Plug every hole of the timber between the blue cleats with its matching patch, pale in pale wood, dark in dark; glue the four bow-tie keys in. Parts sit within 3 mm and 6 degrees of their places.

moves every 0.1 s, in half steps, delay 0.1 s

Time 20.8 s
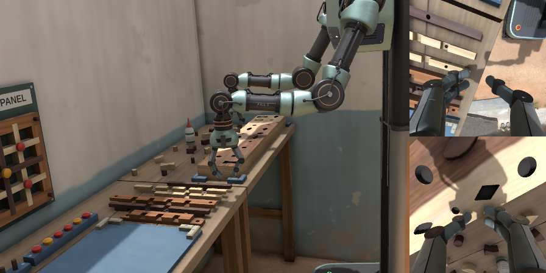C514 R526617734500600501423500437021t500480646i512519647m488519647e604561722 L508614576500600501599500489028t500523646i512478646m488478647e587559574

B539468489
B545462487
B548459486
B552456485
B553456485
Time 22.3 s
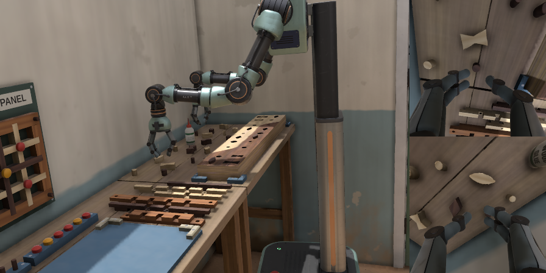C514 R486618810500600500416500446021t500480646i512519647m488519647e564561786 L450614655500600500597500477028t500523646i512478646m488478647e529559641

hold
hold
hold
hold
hold
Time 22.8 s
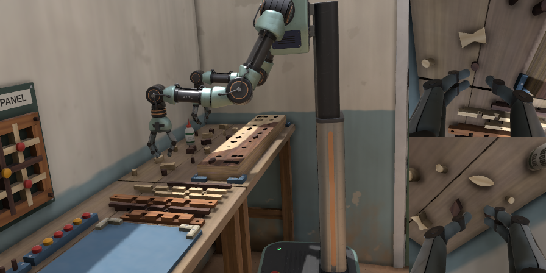C514 R487617808500600500416500446021t500480646i512519647m488519647e564561786 L450615654500600501597500477028t500523646i512478646m488478647e529559641

hold
hold
hold
R485504506 L500510500
R470508510 L499520502
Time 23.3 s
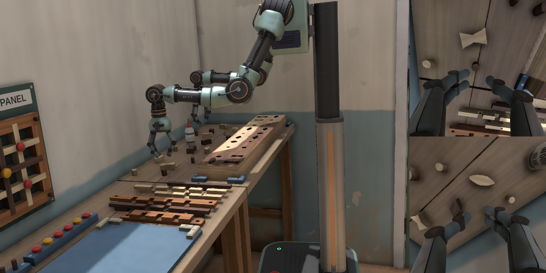C514 R487617808500600500416500446021t500480646i512519647m488519647e564561786 L450614654500600501597500477028t500523646i512478646m488478647e529559641

R464510512 L497526503
R470512510 L499524502
R483506507 L500514500
hold
hold
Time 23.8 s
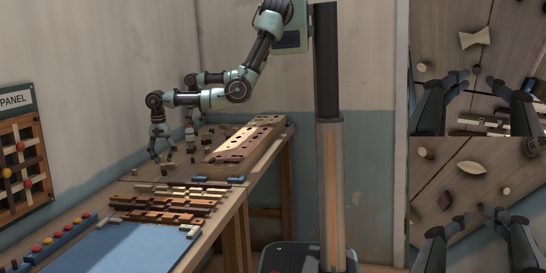C514 R479620811500600500416501446021t500480646i512519647m488519647e556556788 L449620654500600501597500477028t500523646i512478646m488478647e528559643

hold
hold
hold
R501500502
L502500501
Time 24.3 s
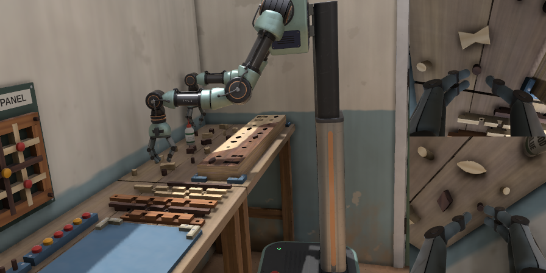C514 R479620811500600500416500446021t500480646i512519647m488519647e556556788 L449620654500600501597500477028t500523646i512478646m488478647e528559642

hold
hold
hold
R500518500 L502516499498500501500
R498536501 L500536500
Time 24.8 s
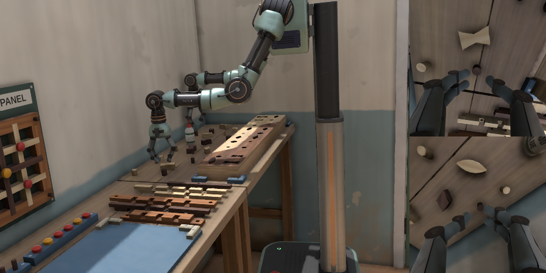C514 R479621811500600501416500446021t500480646i512519647m488519647e555556788 L449622654500600500597500477028t500523646i512478646m488478647e528559643

R498546501 L500544500
R498542501498500501500t500504500i500495500m500495500 L500542500t500495500i500504500m500505500
R498532501t500505500i500494500m500494500 L502532501t500494500
R501518502t500505500 L502518501t500494500i500504500m500505500
Rt500505500i500494500m500494500 L502506499t500494500i500505500m500505500
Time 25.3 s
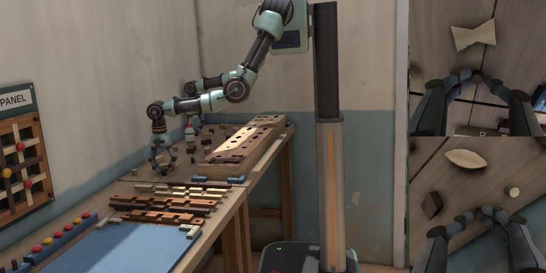C514 R478631811500600499416500446012t500485646i512514647m488514647e552554788 L449631654500600500597500477019t500518646i512482646m488482647e527558645

R504500501t500505500i500494500m500494500 L502500499t500494500m500505500
Rt500505500i500494500m500494500 Lt500497500i500505500m500505500
R504496499t500501499i500498499m500498499 Lt500497498i500501499m500502499
R509488495t500505498i500496498m500497498 L504492499t500494497i500504498m500504498
R521478492t500507497i500495497m500496497 L508486500t500493497
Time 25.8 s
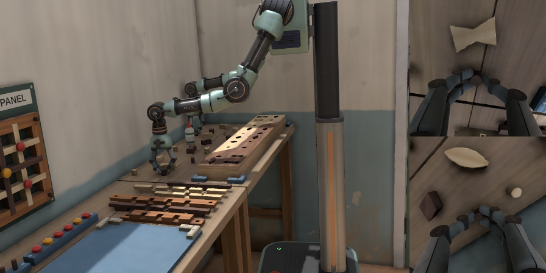C514 R479631811500600500416500446007t500486646i512511648m488510647e553554788 L449632654500600500597500477015t500515646i512484647m488484647e527558645

R545464483m500496498 L518474499499502502500m500505498
R568454477498500499500i500495498 L531466498498506501500i500504499
R591448469497500497500m500496499 L545456496498508501500
R602446464495500497500i500494498 L553448496497510503500
R615446458495500497500 L565444495497512503500
